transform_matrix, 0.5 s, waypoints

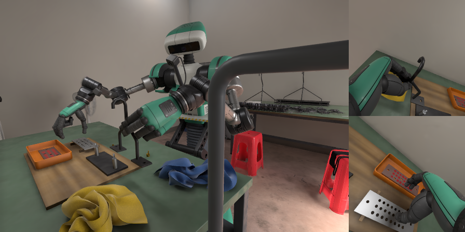R 644 -205 78, 2 -1 -100, 99 -13 2, 70, tips 15 4 124, 24 88 125, 6 89 125, -10 40 66, -22 39 59. L 688 219 169, 27 -81 -52, -95 -32 1, 0, tips 14 -41 124, 23 -48 125, 6 -48 125, -10 -43 56, -22 -42 51. Base. Camera 948 573 286, -77 -60 -21, -61 79 -4
right matrix: 0.133 0.991 0.020 0.644 0.991 -0.133 -0.012 -0.205 -0.009 0.021 -1.000 0.078; gripper: 0.070; thumb: 0.015 0.004 0.124; index: 0.024 0.088 0.125; middle: 0.006 0.089 0.125; ring: -0.010 0.040 0.066; little: -0.022 0.039 0.059
left matrix: 0.171 -0.948 0.267 0.688 -0.494 -0.318 -0.810 0.219 0.853 0.007 -0.522 0.169; gripper: 0.000; thumb: 0.014 -0.041 0.124; index: 0.023 -0.048 0.125; middle: 0.006 -0.048 0.125; ring: -0.010 -0.043 0.056; little: -0.022 -0.042 0.051
base: 0.000 0.000 0.000

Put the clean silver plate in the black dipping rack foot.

right matrix: 0.128 0.992 0.010 0.607 0.992 -0.127 -0.010 -0.202 -0.008 0.011 -1.000 0.047; gripper: 0.069; index: 0.023 0.088 0.125; ring: -0.010 0.040 0.065; little: -0.021 0.039 0.059
left matrix: 0.171 -0.948 0.269 0.688 -0.494 -0.319 -0.809 0.219 0.852 0.006 -0.523 0.170; thumb: 0.016 -0.053 0.120; index: 0.021 -0.041 0.122; middle: 0.005 -0.042 0.122; ring: -0.011 -0.044 0.055; little: -0.021 -0.041 0.052
